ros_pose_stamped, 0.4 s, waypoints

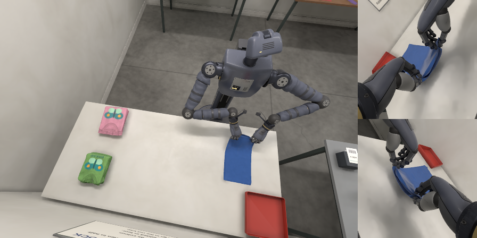R 360 60 87, 8 4 -100, 85 52 9, 0, tips 16 44 122, 21 58 124, 4 59 125, -13 55 122, -27 57 110. L 362 194 88, 7 -4 -100, -84 54 -8, 0, tips 16 -43 123, 21 -57 126, 4 -56 125, -13 -51 122, -27 -53 109. Base. Camera 843 -304 1298, -41 -7 -91, -17 99 1
right_pose: {position: {x: 0.3596, y: 0.0601, z: 0.0873}, orientation: {x: 0.488, y: 0.872, z: 0.039, w: 0.025}}
right_gripper: {position: 0.0000}
right_thumb: {thumb_x: 0.0158, thumb_y: 0.0439, thumb_z: 0.1217}
right_index: {index_x: 0.0211, index_y: 0.0583, index_z: 0.1244}
right_middle: {middle_x: 0.0037, middle_y: 0.0588, middle_z: 0.1248}
right_ring: {ring_x: -0.0126, ring_y: 0.0554, ring_z: 0.1219}
right_little: {little_x: -0.0272, little_y: 0.0574, little_z: 0.1096}
left_pose: {position: {x: 0.3620, y: 0.1939, z: 0.0876}, orientation: {x: -0.480, y: 0.877, z: -0.034, w: 0.022}}
left_gripper: {position: 0.0000}
left_thumb: {thumb_x: 0.0158, thumb_y: -0.0434, thumb_z: 0.1228}
left_index: {index_x: 0.0208, index_y: -0.0567, index_z: 0.1256}
left_middle: {middle_x: 0.0040, middle_y: -0.0555, middle_z: 0.1248}
left_ring: {ring_x: -0.0127, ring_y: -0.0513, ring_z: 0.1218}
left_little: {little_x: -0.0273, little_y: -0.0530, little_z: 0.1092}
base: {forward: 0.0000, left: 0.0000, turn_left: 0.000}

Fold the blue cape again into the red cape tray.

right_pose: {position: {x: 0.3636, y: 0.0590, z: 0.0971}, orientation: {x: 0.488, y: 0.872, z: 0.038, w: 0.026}}
right_thumb: {thumb_x: 0.0168, thumb_y: 0.0488, thumb_z: 0.1194}
right_index: {index_x: 0.0204, index_y: 0.0535, index_z: 0.1229}
right_middle: {middle_x: 0.0038, middle_y: 0.0575, middle_z: 0.1243}
right_ring: {ring_x: -0.0126, ring_y: 0.0558, ring_z: 0.1217}
right_little: {little_x: -0.0270, little_y: 0.0574, little_z: 0.1096}
left_pose: {position: {x: 0.3662, y: 0.1945, z: 0.0968}, orientation: {x: -0.480, y: 0.877, z: -0.034, w: 0.022}}
left_thumb: {thumb_x: 0.0167, thumb_y: -0.0515, thumb_z: 0.1194}
left_index: {index_x: 0.0206, index_y: -0.0490, index_z: 0.1230}
left_middle: {middle_x: 0.0046, middle_y: -0.0532, middle_z: 0.1235}
left_ring: {ring_x: -0.0127, ring_y: -0.0503, ring_z: 0.1218}
left_little: {little_x: -0.0273, little_y: -0.0520, little_z: 0.1091}
base: {forward: 0.0002, left: 0.0000, turn_left: 0.000}
